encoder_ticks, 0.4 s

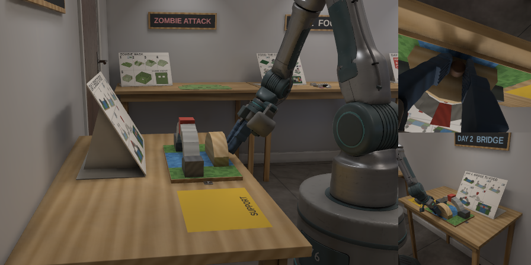R joints 96 17 135 66 37 -132, 124 -418 46, 53 -22 -82, 38 93 0, 23. Torso joints 39. Camera 851 572 385, -51 -83 -23, -85 52 1
3139,2237,3588,2801,2469,550,23,39

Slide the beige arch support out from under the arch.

3140,2239,3587,2800,2468,551,59,39
